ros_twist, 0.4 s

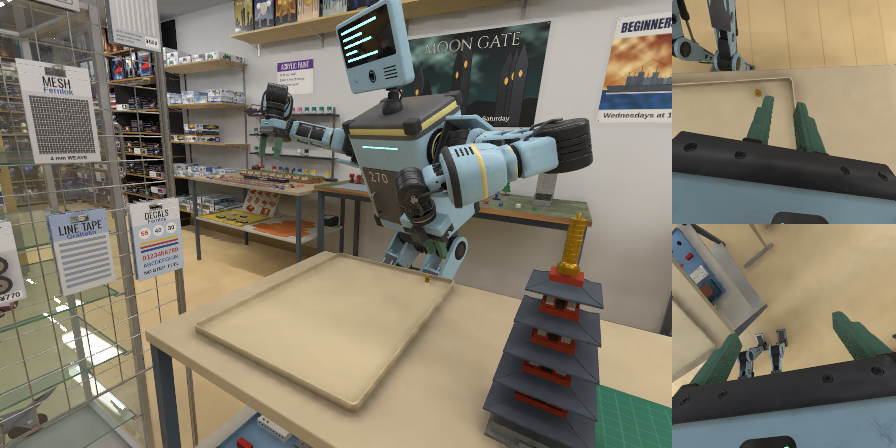R 438 -278 314, 17 0 -98, 0 -100 0, 110. L 286 360 113, -59 -4 -80, -7 100 0, 26. Base. Camera 976 865 386, -58 -78 -25, -81 59 3

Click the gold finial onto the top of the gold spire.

right_twist: {linear: {x: 0.000, y: 0.000, z: 0.000}, angular: {x: 0.00, y: 0.00, z: 0.00}}
right_gripper: {position: 0.110}
left_twist: {linear: {x: -0.062, y: -0.095, z: -0.113}, angular: {x: -0.02, y: 0.12, z: 0.61}}
left_gripper: {position: 0.026}
cmd_vel: {linear: {x: 0.000, y: 0.000}, angular: {z: 0.000}}
